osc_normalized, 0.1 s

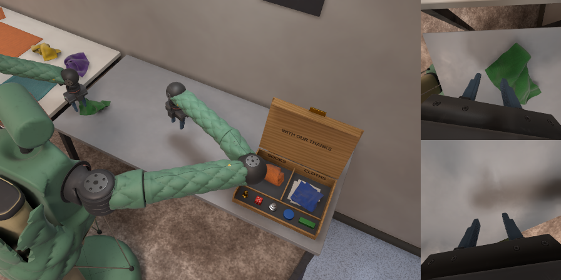R 640 -240 972, 1 0 -100, -33 -94 -1, 49. L 602 338 854, 0 -1 -100, 95 -31 0, 43. Base. Camera -353 -814 2258, 58 23 -78, 42 -91 4

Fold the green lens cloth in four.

[0.024, 0.123, -0.017, 0.000, 0.010, 0.084, 0.10, 0.004, 0.002, -0.011, 0.000, 0.000, 0.000, 0.22, 0.000, 0.000, 0.000]
